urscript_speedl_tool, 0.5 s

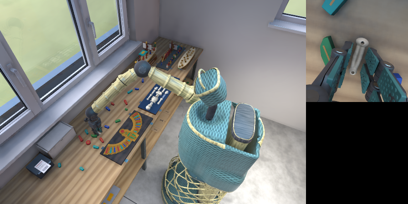R -427 1338 918, 0 100 0, 53 0 85, 25. Base. Camera 1348, 1 73 68, 100 -1 0

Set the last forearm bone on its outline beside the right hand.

speedl(in_tool([0.000, -0.002, 0.004, 0.00, -0.01, 0.00]), a=5)
rq_move(224)
set_base([0.000, 0.000, 0.000])
